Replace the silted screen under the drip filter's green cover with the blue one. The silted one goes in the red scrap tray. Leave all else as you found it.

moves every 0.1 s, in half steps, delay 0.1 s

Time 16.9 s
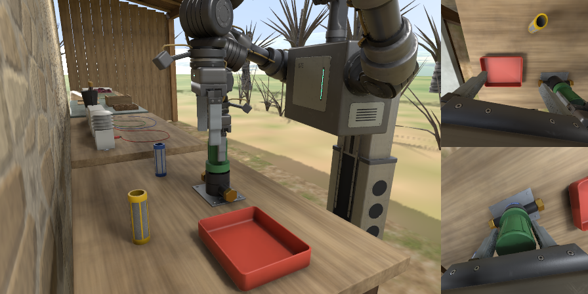C516 R500563455500600500518500402068e503475514 L497533390500600500476500597110e557451379

R500500500500632500500e500500500
R500500500500630500500e500502500
R500500500500632500500e500500500
R500500500500630500500e500502500
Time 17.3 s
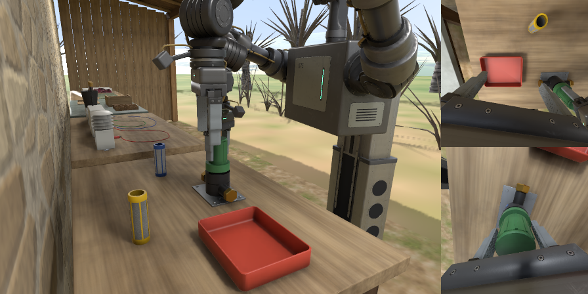C516 R500563455500600500435500424068e503476514 L497533390500600500476500597110e557451379

R500498500500632500500e500500500
R502500501500632500500e500500500
R499498502500632500500e500498500
R501500503500622500460e500498500
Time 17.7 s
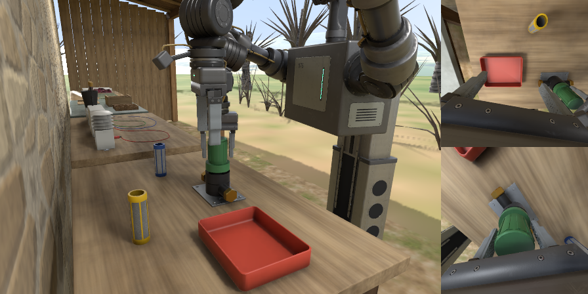C516 R500563455500600500400500503068e503476514 L497532390500600500476500597110e557451379

R500500500500580500460
R500500500500536500460
R500500500500508500460
R500500500500502500490
